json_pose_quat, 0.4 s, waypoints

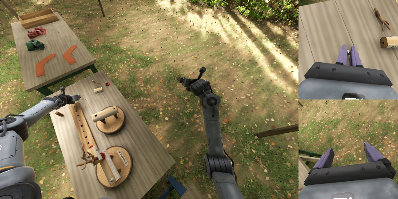R 732 -100 1029, 75 16 -64, 10 -99 -13, 94. L 493 777 784, 58 28 -77, 43 -90 -1, 15. Base. Head 17 60. Camera 224 19 1555, 48 14 -87, 29 -96 0
{"right": {"position": [0.732, -0.100, 1.029], "rotation": [0.079, -0.905, -0.021, -0.417], "gripper": 0.094}, "left": {"position": [0.493, 0.777, 0.784], "rotation": [0.079, -0.917, -0.204, -0.333], "gripper": 0.015}, "base": [0.000, 0.000, 0.000], "head": [0.290, 1.045]}

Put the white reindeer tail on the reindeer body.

{"left": {"position": [0.489, 0.743, 0.834], "rotation": [0.062, -0.925, -0.167, -0.337], "gripper": 0.000}}
